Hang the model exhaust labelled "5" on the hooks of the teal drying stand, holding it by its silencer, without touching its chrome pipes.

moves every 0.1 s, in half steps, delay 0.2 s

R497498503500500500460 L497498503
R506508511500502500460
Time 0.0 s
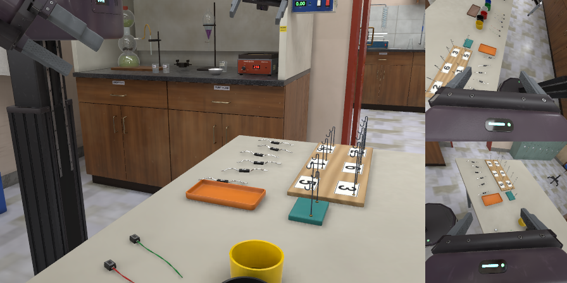C516 R455506393571559537565465432110e354426419 L530489503468564430405484528110e497451606

R520524520501506501460
R534544534504512501500
R546562544507518501500
R555568552507524501460
R555568555509528502460
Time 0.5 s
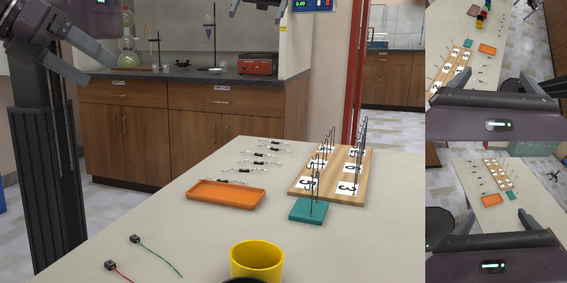C516 R461514398573559534560467427092e355429417 L530489503468564430405484528110e497451606

R554566554510532504460
R551564554510536504464
R548560551510536504500
R544556550511536502500
R542554549511536502500
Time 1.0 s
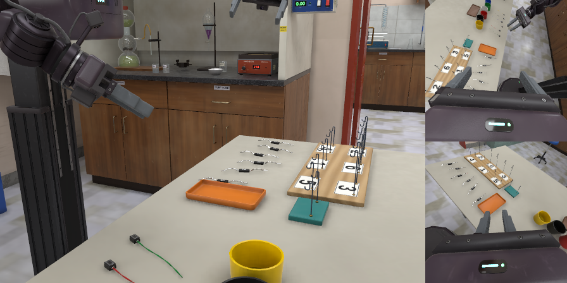C516 R477534413579559516535478409020e365443403 L530489503468564430405484528110e497451606

R540550549510536504500
R537548549510536504500
R537546549511536502500
R535546550511534502500
R534546552511534502500
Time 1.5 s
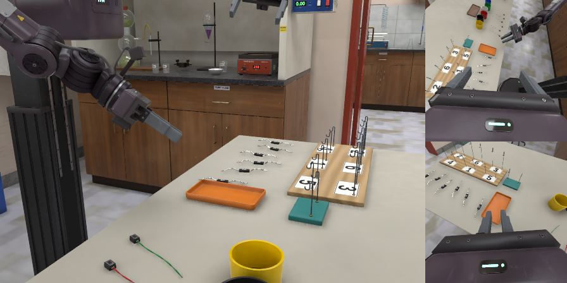C516 R489549426580560495502489401020e387457393 L530489503468564430405484528110e497451606

R533544556510534504500e616568502
R534544560510532504500
R528534552509526502500
R518524540506518503500
R508512524
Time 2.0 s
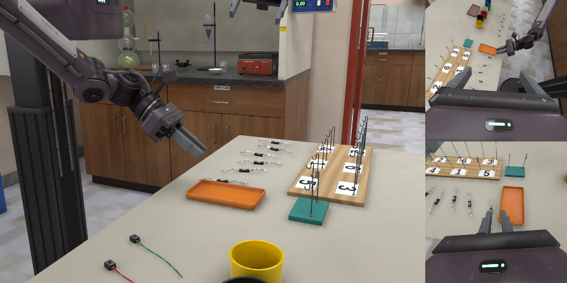C516 R498560440574564480475499403020e411472393 L530489503468564430405484528110e497451606

R500504508500502500500
hold
hold
R499498501
L499500501
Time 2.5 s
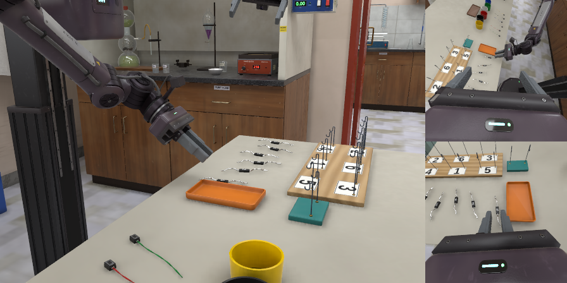C516 R500563444573565477469500405020e419478396 L530489503468564430405484528110e497451606

hold
R497498503
hold
R496498502
R496498502
hold
R501502501500500500504
R512512495
R522522490
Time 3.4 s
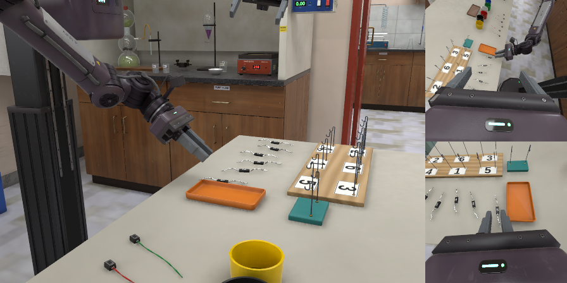C516 R500563444573565477469500405020e419478396 L530489503468564430405484528110e497451606

R529530488
R529536491
R524532492
R515524495
R508516497
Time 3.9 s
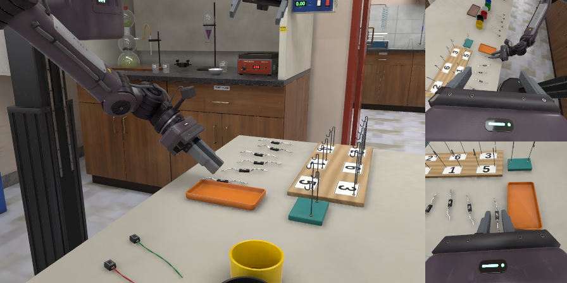C516 R507571441572565477469500405024e424482398 L530489503468564430405484528110e497451606

R503510500
R500504500
hold
hold
R499498501500500497484
